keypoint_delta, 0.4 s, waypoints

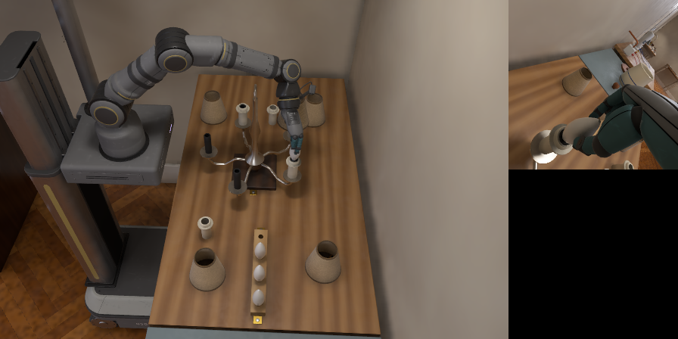R 123 934 899, 2 100 -1, 14 -1 -99, 18, tips 13 19 105, 12 61 105, 5 38 58. Base. Camera 1165, 0 76 65, 100 -1 0

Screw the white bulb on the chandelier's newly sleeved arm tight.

R500500500501500489498500510t483508499i517493500m500500499 B500500500
